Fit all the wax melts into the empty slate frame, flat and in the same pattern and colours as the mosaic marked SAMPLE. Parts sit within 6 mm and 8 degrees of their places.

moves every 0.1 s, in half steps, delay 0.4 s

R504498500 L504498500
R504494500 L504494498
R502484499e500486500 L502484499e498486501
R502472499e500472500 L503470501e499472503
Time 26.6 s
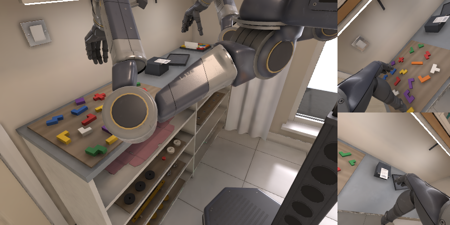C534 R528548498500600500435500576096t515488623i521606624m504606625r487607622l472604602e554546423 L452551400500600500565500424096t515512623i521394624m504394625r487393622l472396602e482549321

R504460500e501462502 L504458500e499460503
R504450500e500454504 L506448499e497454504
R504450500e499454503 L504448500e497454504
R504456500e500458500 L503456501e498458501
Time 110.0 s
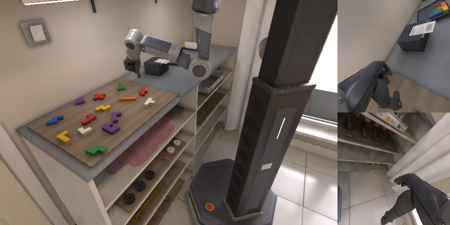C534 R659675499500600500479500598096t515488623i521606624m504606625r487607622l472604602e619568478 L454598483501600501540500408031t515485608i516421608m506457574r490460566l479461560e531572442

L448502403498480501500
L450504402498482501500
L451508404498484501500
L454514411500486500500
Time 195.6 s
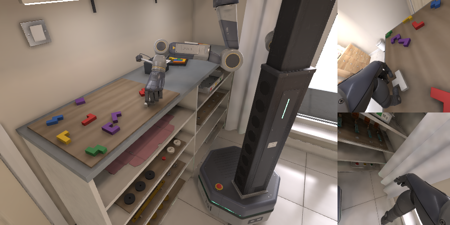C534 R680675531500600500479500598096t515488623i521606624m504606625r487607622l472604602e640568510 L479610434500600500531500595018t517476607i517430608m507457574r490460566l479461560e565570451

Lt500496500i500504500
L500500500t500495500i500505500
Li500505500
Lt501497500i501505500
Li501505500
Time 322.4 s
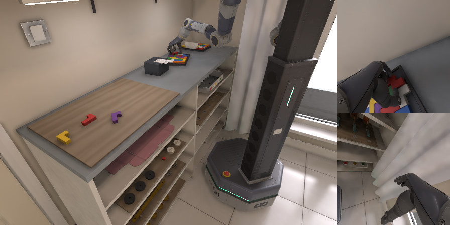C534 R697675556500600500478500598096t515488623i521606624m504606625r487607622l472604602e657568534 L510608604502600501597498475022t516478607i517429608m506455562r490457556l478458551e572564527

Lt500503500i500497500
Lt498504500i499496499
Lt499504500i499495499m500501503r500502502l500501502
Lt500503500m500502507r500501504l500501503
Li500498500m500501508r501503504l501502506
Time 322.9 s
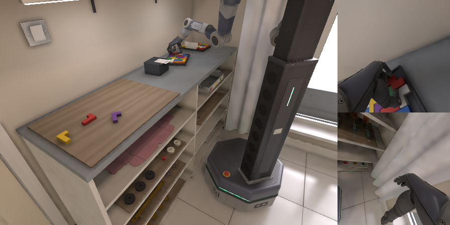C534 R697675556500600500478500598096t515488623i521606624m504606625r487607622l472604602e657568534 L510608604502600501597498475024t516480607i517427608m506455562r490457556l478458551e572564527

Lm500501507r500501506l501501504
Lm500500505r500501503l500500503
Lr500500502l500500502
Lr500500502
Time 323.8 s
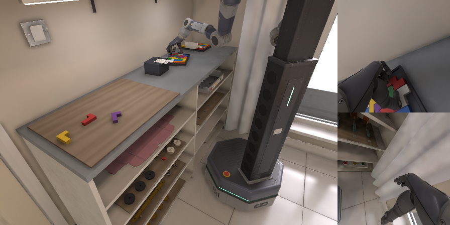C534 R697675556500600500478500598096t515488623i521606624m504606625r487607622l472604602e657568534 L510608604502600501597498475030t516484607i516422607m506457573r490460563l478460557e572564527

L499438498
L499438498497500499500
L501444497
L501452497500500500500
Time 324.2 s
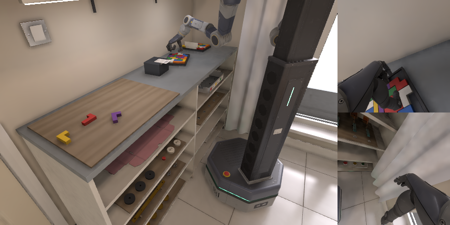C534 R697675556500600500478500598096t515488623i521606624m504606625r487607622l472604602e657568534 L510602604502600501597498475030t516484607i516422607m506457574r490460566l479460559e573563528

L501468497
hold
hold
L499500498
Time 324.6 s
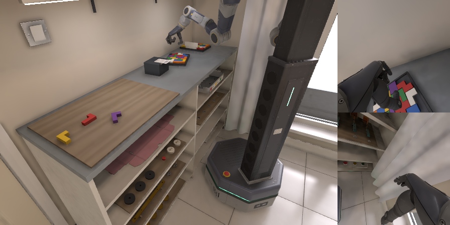C534 R697675556500600500478500598096t515488623i521606624m504606625r487607622l472604602e657568534 L510589604503600500597497475030t516484607i516422607m506457574r490460566l478461560e572561532

hold
B499501500
B495505500
L501498497 B489512500
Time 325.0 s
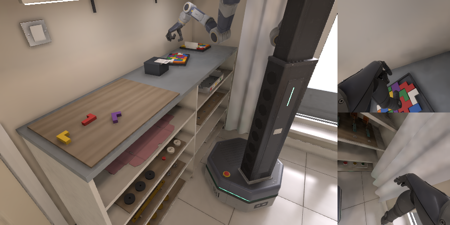C534 R697675556500600500478500598096t515488623i521606624m504606625r487607622l472604602e657568534 L510585604503600500597498475030t516484607i516422607m506457574r490460566l478461560e572560533

B481521500
B473529500
B467535500
B463540500
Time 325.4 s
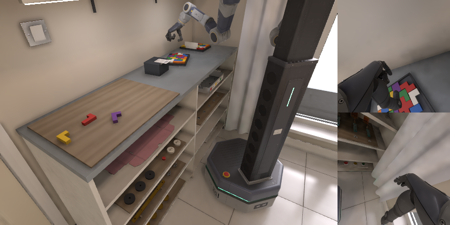C534 R696676555500600499478501597096t515488623i521606624m504606625r487607622l472604602e657568533 L509585603502600500597498475030t516484607i516422607m506457574r490460566l478461560e571560532

B460544500
B458546500
B457547500
B457546499
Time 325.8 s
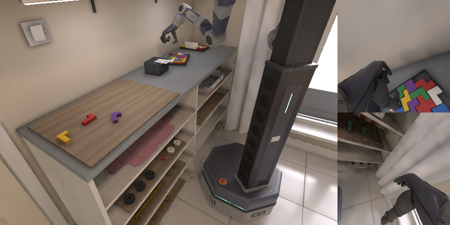C534 R686675539500600500478500597096t515488623i521606624m504606625r487607622l472604602e647567520 L498585586502600500597498475030t516484607i516422607m506457574r490460566l478461560e562560518

B459544499
B463540500
B468535500
B474528500
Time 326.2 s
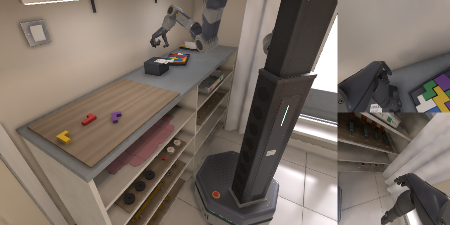C534 R670675516500600500478500598096t515488623i521606624m504606625r487607622l472604602e632568497 L482585564503600500597498475030t516484607i516422607m506457574r490460566l478461560e546560496

B481521500
B488513500
R504502500 B495505500
hold
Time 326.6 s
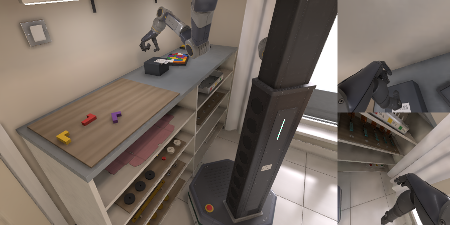C534 R656675496500600500478500598096t515488623i521606624m504606625r487607622l472604602e618568477 L468585544503600500597497475030t516484607i516422607m506457574r490460566l478461560e532560476

hold
hold
hold
hold
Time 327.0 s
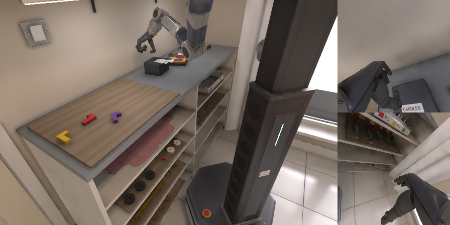C534 R653675491500600500478500598096t515488623i521606624m504606625r487607622l472604602e613568470 L465585539503600500597497475030t516484607i516422607m506457574r490460566l478461560e527560469

hold
hold
hold
hold
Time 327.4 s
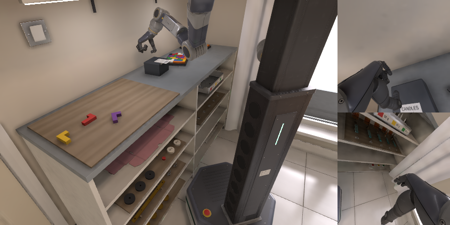C534 R653675492500600500478500598096t515488623i521606624m504606625r487607622l472604602e613568470 L465585539502600500597498475030t516484607i516422607m506457574r490460566l478461560e528560469

L490500485500494500500t500497499i500504500
L481502469500488500500t501495499i500505500
L469504450500480500500t501495500i501505500
L460504437500472500500t501496500i501505500
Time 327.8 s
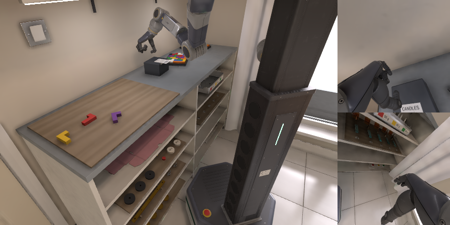C534 R653675491500600500478500598096t515488623i521606624m504606625r487607622l472604602e613568470 L465585539503600500597498475030t516484607i516422607m506457574r490460566l478461560e528560469

L455506426500468500500
L451508417501464502500t500498500i500503500
L452508414501462502500
L456508415498462501500t500499500
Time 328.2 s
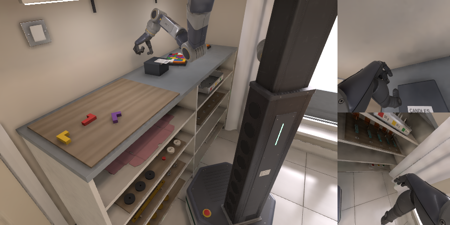C534 R653675491500600500478500598096t515488623i521606624m504606625r487607622l472604602e613568470 L460586531503600500599498487023t516479606i517427607m506457574r490460566l478461560e527561467

L459508415498462501500i500502500
L463508416500462500500t500497499i500504499m500500498r500500498l500499498
L466508416500462500500t500499500i500499500m500499500r500500501l501500500
L469508417498462501500i500498500r500500501
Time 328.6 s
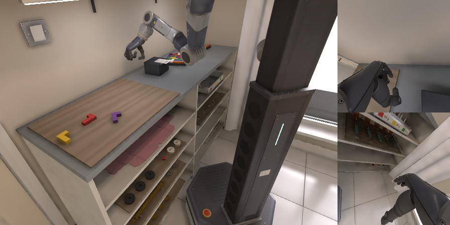C534 R653675491500600500478500598096t515488623i521606624m504606625r487607622l472604602e613568470 L450588513502600501599498515018t517477606i517431607m506457574r490460566l478461560e526564463

L471506418498462501500m500500501r500500501l500500501
L475506421498464501500
L478508422500464500500
L478508424500462500500
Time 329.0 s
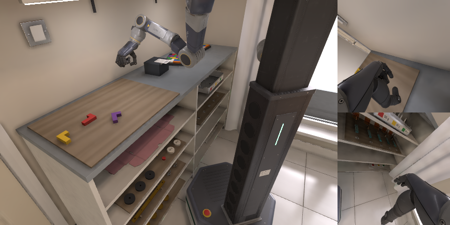C534 R653675491500600500478500598096t515488623i521606624m504606625r487607622l472604602e613568470 L441590495501600501590498543016t517475606i517432607m506456574r490460566l479461559e524565460

L481508425498462501500
L484508426498462501500
L486506429500462500500
L486506431500462500500
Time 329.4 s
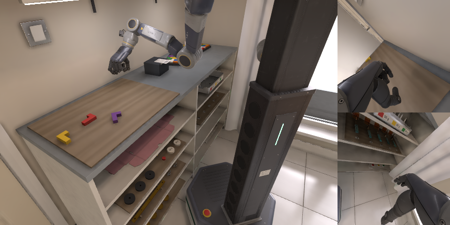C534 R653675491500600500478500598096t515488623i521606624m504606625r487607622l472604602e613568470 L436592479501600502576498564017t517475606i517430607m506457574r490460566l478461560e522565459

L489508432498464501500
L490508434498464501500
L491508435500462500500
L492508437500462500500
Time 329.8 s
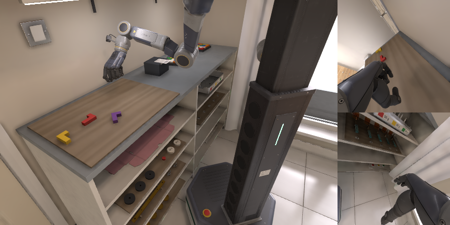C534 R653675491500600500478500598096t515488623i521606624m504606625r487607622l472604602e613568470 L432594461500600501551499586017t517475606i517430607m506457574r490460566l478461560e518565459

L493508441498462501500
L494506443498462501500
L493506445500462500500
L492508446500462500500
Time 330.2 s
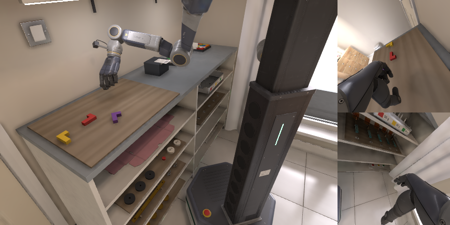C534 R653675491500600500478500598096t515488623i521606624m504606625r487607622l472604602e613568470 L430596447500600501524499597017t517475606i517430607m506457574r490460566l478461560e513563461

L493508448500464500500
L492504451500464500500
L491502453498462501500
L492502455498462501500
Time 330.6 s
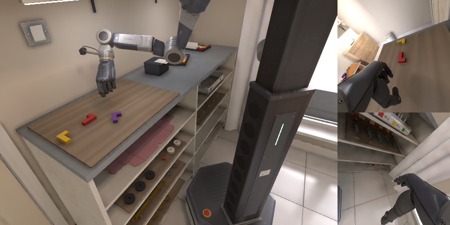C534 R653675491500600500478500598096t515488623i521606624m504606625r487607622l472604602e613568470 L428598436499600500498500600017t517475606i517430607m506457574r490460566l478461560e505560462

L490500456500462500500
L487502460500462500500
L485504460500464500500
L483506461500464500500
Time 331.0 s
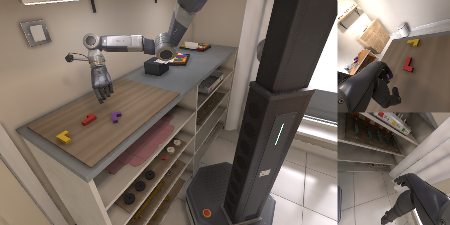C534 R653675491500600500478500598096t515488623i521606624m504606625r487607622l472604602e613568470 L426599424500600500466500594017t517475606i517430607m506457574r490460566l478461560e495556462

L483508464501462502500
L482512467501464502500
L481514469500468500500
L481514476500472500500
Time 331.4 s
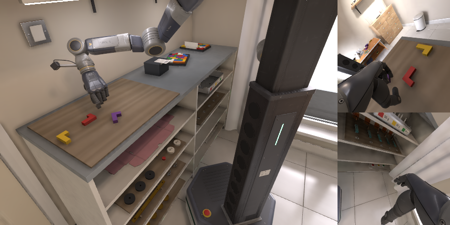C534 R653675491500600500478500598096t515488623i521606624m504606625r487607622l472604602e613568470 L422600415500600500440500580017t517475606i517430607m506457574r490460566l478461560e483549458

L487512482501480502500
L494508487501488502500
hold
L502500499
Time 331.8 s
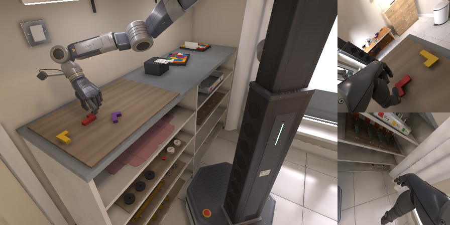C534 R653675491500600500478500598096t515488623i521606624m504606625r487607622l472604602e613568470 L418603408500600500421501561017t517475606i517430607m506457574r490460566l478461560e471541448

L503498501500500500500
L502498499
hold
hold
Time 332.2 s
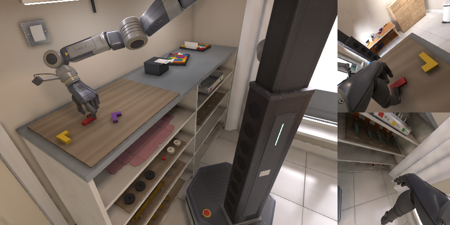C534 R653675491500600500478500598096t515488623i521606624m504606625r487607622l472604602e613568470 L416605406500600500416500555017t517475606i517430607m506457574r490460566l478461560e466537442

hold
hold
L504498500
hold
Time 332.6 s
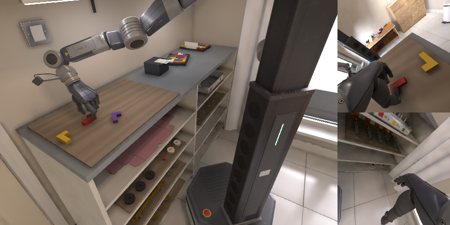C534 R653675491500600500478500598096t515488623i521606624m504606625r487607622l472604602e613568470 L416605406500600500416500555017t517475606i517430607m506457574r490460566l478461560e466537442

L504498500
hold
hold
hold
hold
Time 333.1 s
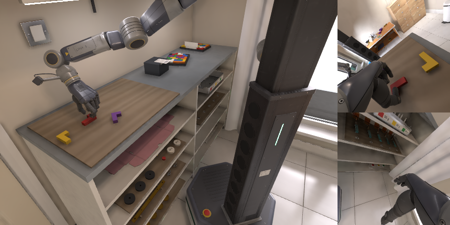C534 R653675491500600500478500598096t515488623i521606624m504606625r487607622l472604602e613568470 L416605406500600500416500555017t517475606i517430607m506457574r490460566l478461560e466537442

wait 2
L503510496
L502522495
L503524496
L501520497
L502512499
